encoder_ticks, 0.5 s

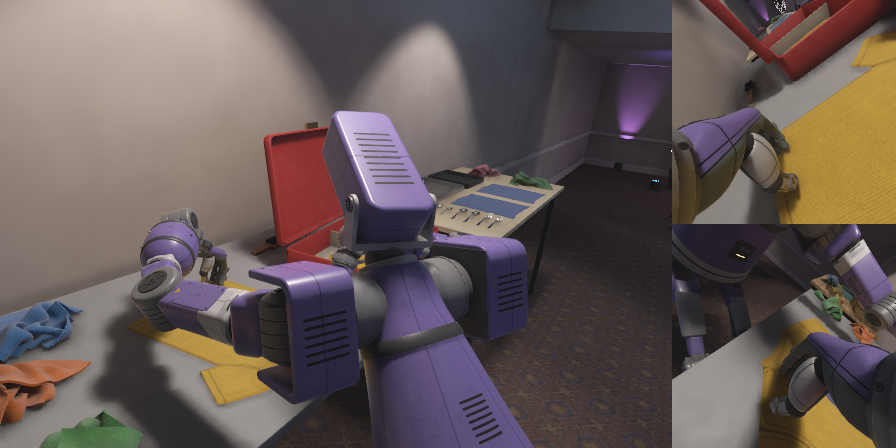R joints 112 50 -76 120 113 -75 -55, 378 -78 24, 0 0 -100, -52 85 0, 39, tips 15 20 124, 21 74 126, 4 74 125, -12 75 122. L joints 110 26 -57 59 83 -71 -34, 690 113 23, 0 0 -100, -53 85 0, 39, tips 15 -20 124, 21 -74 126, 4 -74 125, -12 -75 122. Torso joints 250. Base. Camera -446 494 604, 79 -53 -31, -53 -84 9
3320,2619,1188,3414,3333,1194,1417,39,15,20,124,21,74,126,4,74,125,-12,75,122,3299,2346,1399,2723,2994,1235,1666,39,15,-20,124,21,-74,126,4,-74,125,-12,-75,122,250,0,0,2048

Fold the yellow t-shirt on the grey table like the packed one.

3306,2619,1182,3413,3320,1202,1408,40,15,20,124,21,74,126,4,74,126,-12,75,122,3297,2349,1379,2718,3006,1254,1659,40,15,-20,124,21,-74,126,4,-74,126,-12,-75,122,250,0,0,2048
